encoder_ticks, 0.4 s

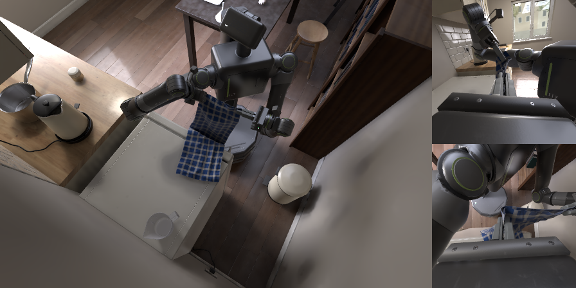R joints 59 83 130 154 -100 122, 245 -250 248, -20 50 -85, 66 70 26, 2. L joints 53 -18 105 99 -101 146, 350 -108 251, -62 -79 -2, -77 61 -21, 3. Torso joints 545. Camera 836 -354 1103, -38 11 -92, 25 97 1
2721,2997,3522,3806,910,3440,2,2657,1845,3247,3174,896,3710,3,545

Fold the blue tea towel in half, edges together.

2681,3001,3518,3788,902,3401,0,2646,1841,3228,3165,884,3682,0,545
